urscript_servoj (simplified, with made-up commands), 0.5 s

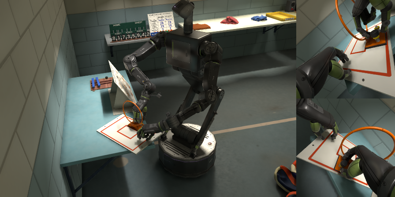R joints 71 14 -100 86 29 -68 92, 538 21 767, 8 5 -100, 100 0 8, 29, tips 15 25 124, 24 69 126, 7 68 126, -10 40 66, -21 39 59. L joints 39 21 -31 54 88 -45 -67, 631 138 739, 26 -32 -91, -57 71 -41, 29, tips 15 -25 124, 24 -69 125, 6 -70 125, -10 -40 66, -22 -39 59. Torso joints 380. Base. Camera 1428 1037 1724, -59 -62 -51, -70 71 -6
right: servoj([1.2410, 0.2361, -1.7403, 1.5083, 0.5005, -1.1873, 1.6046])
right: rq_move(178)
right: set_thumb([0.015, 0.025, 0.124])
right: set_index([0.024, 0.069, 0.126])
right: set_middle([0.007, 0.068, 0.126])
right: set_ring([-0.010, 0.040, 0.066])
right: set_little([-0.021, 0.039, 0.059])
left: servoj([0.6874, 0.3666, -0.5336, 0.9495, 1.5372, -0.7863, -1.1663])
left: rq_move(177)
left: set_thumb([0.015, -0.025, 0.124])
left: set_index([0.024, -0.069, 0.125])
left: set_middle([0.006, -0.070, 0.125])
left: set_ring([-0.010, -0.040, 0.066])
left: set_little([-0.022, -0.039, 0.059])
set_torso([0.380])
set_base([0.000, 0.000, 0.0000])

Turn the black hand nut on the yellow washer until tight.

right: servoj([1.2907, 0.3103, -1.8021, 1.5285, 0.5483, -0.9143, 1.3480])
right: rq_move(208)
right: set_thumb([0.015, 0.032, 0.124])
right: set_index([0.023, 0.065, 0.125])
right: set_middle([0.007, 0.064, 0.125])
left: servoj([0.6793, 0.3590, -0.5291, 0.9290, 1.5462, -0.7853, -1.1945])
left: rq_move(143)
left: set_thumb([0.014, -0.012, 0.125])
left: set_little([-0.021, -0.039, 0.060])
